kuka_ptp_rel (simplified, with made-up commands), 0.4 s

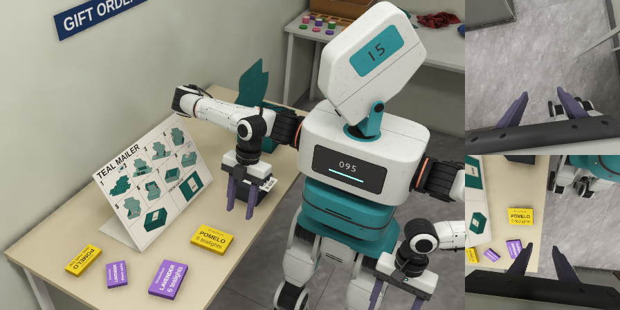R joints 119 63 -89 135 -72 96 -107, 335 -228 232, 20 0 -98, 0 100 0, 51. L joints 131 56 -125 130 -82 73 -113, 383 230 146, 17 0 -99, -1 -100 0, 76. Torso joints 383. Base. Camera 1113 227 1135, -67 -41 -62, -53 85 0

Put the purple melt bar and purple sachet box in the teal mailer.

R: PTP_REL {A1 0.06, A2 0.25, A3 0.07, A4 0.06, A5 0.10, A6 0.10, A7 -0.16}
L: PTP_REL {A1 0.04, A2 -0.19, A3 0.11, A4 0.05, A5 0.12, A6 0.03, A7 0.20}
SET_base({forward 15.2, left -0.8, turn_left -5.68})
